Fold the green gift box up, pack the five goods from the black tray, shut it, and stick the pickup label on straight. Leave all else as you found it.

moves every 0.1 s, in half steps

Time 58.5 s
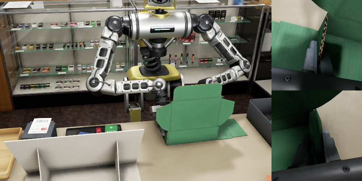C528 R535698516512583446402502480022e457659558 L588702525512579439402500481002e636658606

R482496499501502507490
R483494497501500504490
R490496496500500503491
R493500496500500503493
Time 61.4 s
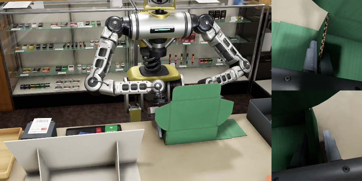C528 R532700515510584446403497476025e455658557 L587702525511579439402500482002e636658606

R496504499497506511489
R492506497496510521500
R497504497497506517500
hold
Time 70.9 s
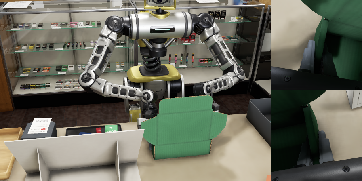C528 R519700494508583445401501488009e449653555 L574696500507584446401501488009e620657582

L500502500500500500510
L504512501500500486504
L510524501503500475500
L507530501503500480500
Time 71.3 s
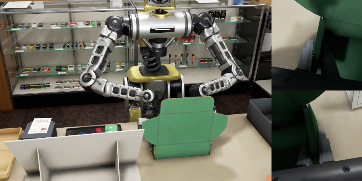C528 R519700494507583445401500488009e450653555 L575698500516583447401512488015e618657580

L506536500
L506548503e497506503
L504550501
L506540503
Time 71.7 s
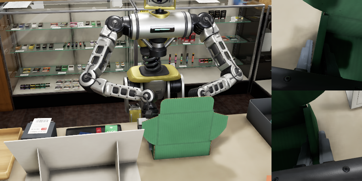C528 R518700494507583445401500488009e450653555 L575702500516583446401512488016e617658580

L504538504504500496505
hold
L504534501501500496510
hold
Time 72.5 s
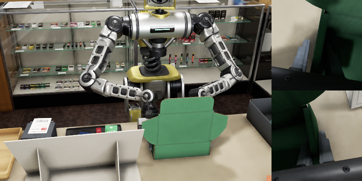C528 R518700494507583445401500488009e450653555 L575702501515585449401511490026e617657580

L497488497493506518497
L499484499493506513500
hold
hold
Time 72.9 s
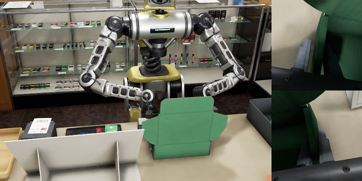C528 R518700494507583445401500488009e450653555 L574700501507584446400503493023e621657582

hold
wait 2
L496464521500498503500
L494426542500496506500
L500420542500502506500
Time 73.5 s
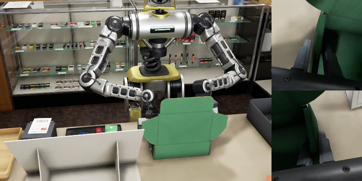C528 R518700494507583445401500488009e450653555 L574692505506584446400501491023e623656583

L504430530500510503537
L507440516501522499500
L511448506501532499500e538464499
L514452500503536500500e541460501
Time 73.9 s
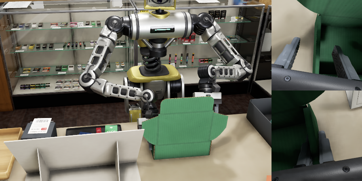C528 R518700494507583445401500488009e450653555 L575678510497584446400501507060e630651584

L516454499503536500500e537462503
L516454499501534499500
L516454499501534499500
L516454499501536499500
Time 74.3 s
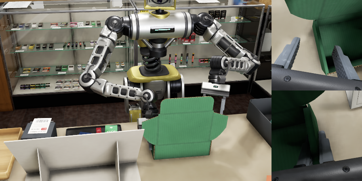C528 R518700494507583445401500488009e450653555 L579668510483585450406501533060e638643585

L516454499503536500500
L514456497501536501500
L513456493500536500500
L511456489501534499500
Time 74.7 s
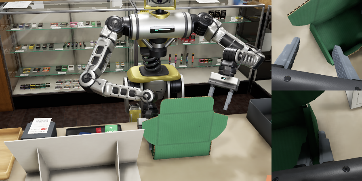C528 R518700494507583445401500488009e450653555 L582658509470585457418501558060e642636585

L507456484501534499500
L504456482501536499500
L503458480501536499500
L500458477501536499500
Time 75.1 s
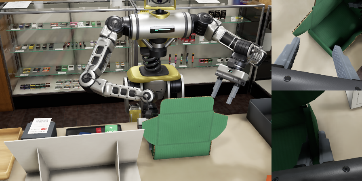C528 R518700494507583445401500488009e450653555 L583648505461586467437501578060e640631579

L500458475501534499500
L499462473501534499500
L496466473500536500500
L489476469500536500500
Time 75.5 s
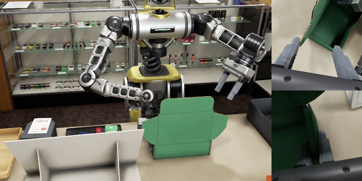C528 R518700494507583445401500488009e450653555 L583639500453586480460500592060e634625570

L483486463501534499500
L477494460501534499500
L473500462499532499500
L458518475499520499500
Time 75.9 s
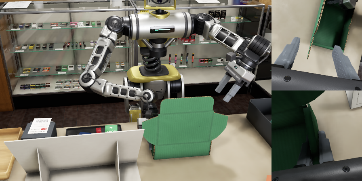C528 R518700494507583445401500488009e450653555 L578637492450586493485499599060e623618560

L441534486
L435542492
L436538493
L452528494
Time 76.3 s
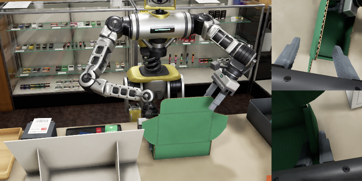C528 R518700494507583445401500488009e450653555 L565645489450587494488500599060e615621556

L469518494
L487510496
L496504499
hold
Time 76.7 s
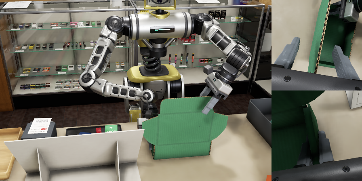C528 R518700494507583445401500488009e450653555 L561647489450587494488500599060e613622556

L500500500500500500460
L500500500500500500460
L500500500500500500460
L501500499500500500470
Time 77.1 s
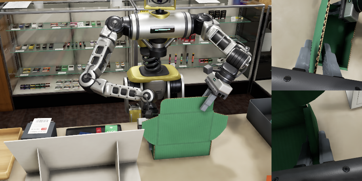C528 R518700494507583445401500488009e450653555 L561647489450587494488500599005e613622556

hold
hold
L500500500497500500500
L500502500484500499500
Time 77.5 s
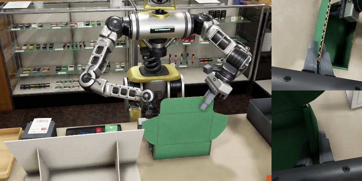C528 R518700494507583445401500488009e450653555 L561647489451587492488502599002e613623556

L500502500469500497500e540520523
L501502499463500497500
L501502499462500496500
L500502497462500496500
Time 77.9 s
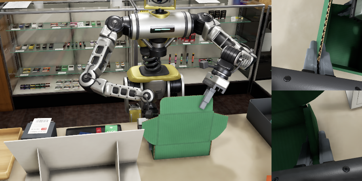C528 R518700493507583445401500488009e450653555 L561647489453583469489529595002e621628562

L500504497462500496500
L500504497459500496500
L501504499459500496500
L503506497462498496500
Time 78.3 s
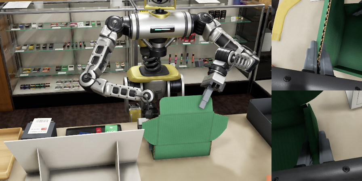C528 R518700493507583445401500488009e450653555 L561648490456572447491555583002e628634569

L501506496462498496500
L501506496462500496500
L501506496462500496500
L501508496462500496500
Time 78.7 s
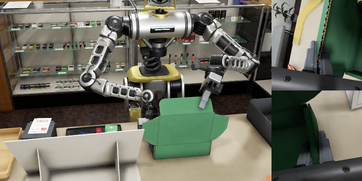C528 R518700493507583445401500488009e450653555 L561649489458555428493577563002e632640576

L501508496462500496500
L501508496462500496500
L501508496462498496500
L501508493462498496500
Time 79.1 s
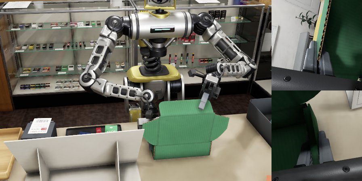C528 R519700493507583445401500488009e450653555 L561650489460533415495592538002e633648584

L501508493465500496500
L501506496479500496500
L501504496
hold
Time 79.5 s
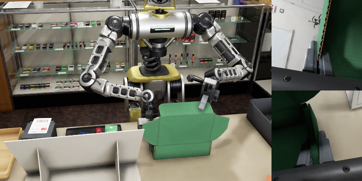C528 R518700493507583445401500488009e450653555 L561650489460523411497597526002e631653589

hold
L518496516516498501540
R499506501501498501515 L534488534530498504540
L547484535535500504540
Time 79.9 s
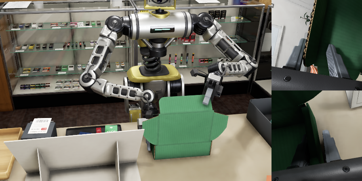C528 R518701494506584446401499488024e450653555 L565649494460535415495592540043e636648589

R499498504501500499500 L544484532537500503532
R497464525504504499500 L545480525537500503500
R493430547510508499500e483480492 L547482515535500504500
R482418555514510500500e477474489 L548484506537500506500
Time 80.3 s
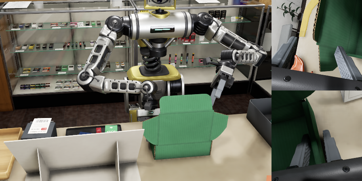C528 R517691501505586450400501492024e448651554 L576645498459555427492577563070e645635589

R465426552514512500500e470476496 L544490501538502504500
R436446538514512500500 L533496499537502503500
R411468524514510500500 L524500499535500504500
R397492519516510499500 L520504497537500506500
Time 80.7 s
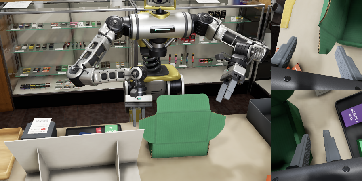C528 R501681508502591459400502500024e437646556 L583644498456572446490556582070e646628585

R397506519514510500540 L520504494537500503500
R397514519514510500540 L521504493537500503500
R397518519514510500540 L521504493537500503500
R398518520513510501511 L520504494535500504500
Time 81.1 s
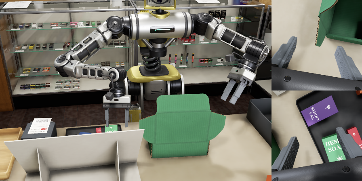C528 R478684512499595468400501508071e421639568 L588645497453582468489531595070e641625578

R398518520511510500500 L520504494535500504500
R398518520513510499500 L518506493537500503500
R398520520514510500500 L514512491534500503490
R400520519514510500500 L504534484525500503500
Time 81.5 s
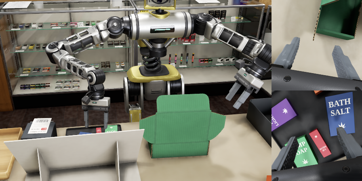C528 R456688516497598478401500515071e410627579 L591647495450586490489505599060e634621569

R407516517511510500500 L497552477516498501500
R442510510506506500500 L494540483507498499500
R480504503503502500500 L497514494501500499500
R499500501
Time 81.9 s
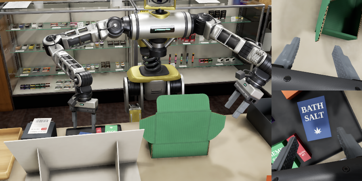C528 R446690518497598483402500519071e406620584 L590654492450587495488499599060e629622565

hold
hold
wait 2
R493520476
R484540453
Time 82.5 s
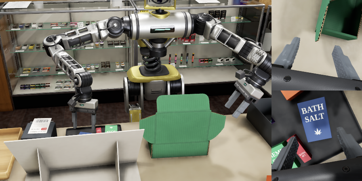C528 R445692516496598483402500519071e407622583 L590654492450587494488500599060e629622565

R490552465e517534477
R497550489
R500536500
R501522501
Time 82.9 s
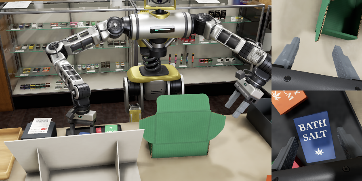C528 R444702511497598483402500519071e409628580 L590654492450587494488500599060e629622565

R500510500
R500504500
hold
R500500500500498500460
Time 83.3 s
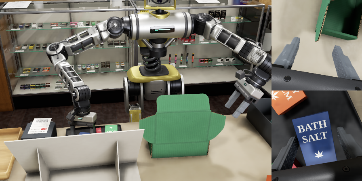C528 R444703511497598483402500519071e410629580 L590654492450587494488500599060e629622565

R500500500500498500460
R500500500500500500460
R500500500500502500490
R500500500500500500490
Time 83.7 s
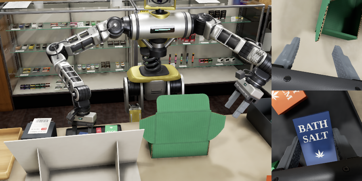C528 R444703511497598483402500519055e410629580 L590654492450587494488500599060e629622565

R500500500500500500490
hold
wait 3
R508456500
R524418499500498500500
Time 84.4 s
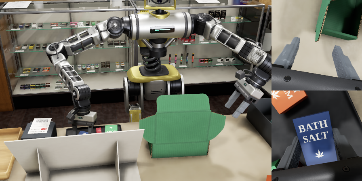C528 R445700511497598483402500519055e409628580 L590654492450587494488500599060e629622565

R555426498500494500500
R588456497500492500500
R602472494500490500500
R603476496500490500500
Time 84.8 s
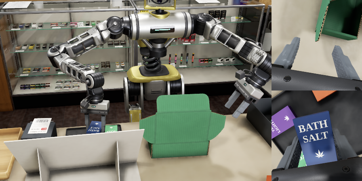C528 R461688511498598482401500513055e414631574 L590654492450587494488500599060e629622565

R605478497500490500500
R605476497500490500500
R603476496500490500500e562524440
R603478496499490499500
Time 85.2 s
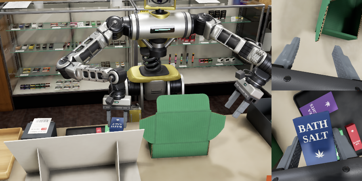C528 R484683510499598482400500506055e427639561 L590654492450587494488500599060e629622565

R605480494500490500500
R605484491500490500500
R606492487500490500500
R606498484500490497500
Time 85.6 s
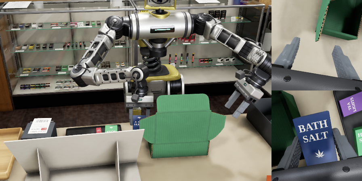C528 R507680509500598482400499498055e445643549 L590654492450587494488500599060e629622565

R605500483499490499500
R599508483500490500500
R579540489
R552574493499496499500
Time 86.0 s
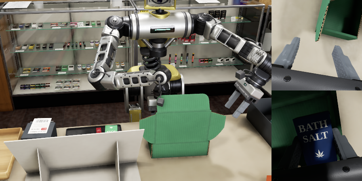C528 R529683506501599483400499492055e464645544 L590654492450587494488500599060e629622565

R527596499e520528514
R508598500
R501570501
R499534501
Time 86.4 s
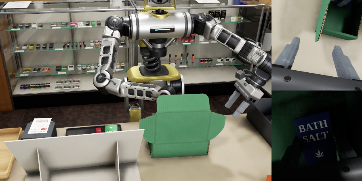C528 R532702505502598482400500491055e467650547 L590654492450587494488500599060e629622565

R497510500
R497504500500500500510
R499502499500502500509
hold
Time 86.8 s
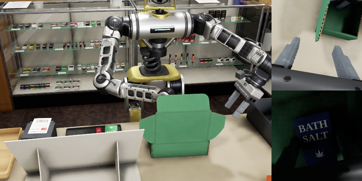C528 R532704505502598482400500491064e467651548 L590654492450587494488500599060e629622565

R500500500
hold
hold
R500454500
R499412501500498500500
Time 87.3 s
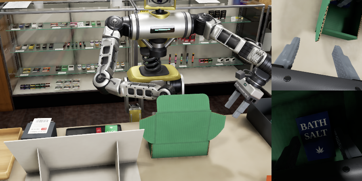C528 R532697505502598482400500491064e467650547 L590654492450587494488500599060e629622565

R490402504500496500500
R479416507501492501500
R469444509501482501500
R462472513500470500500e451482502
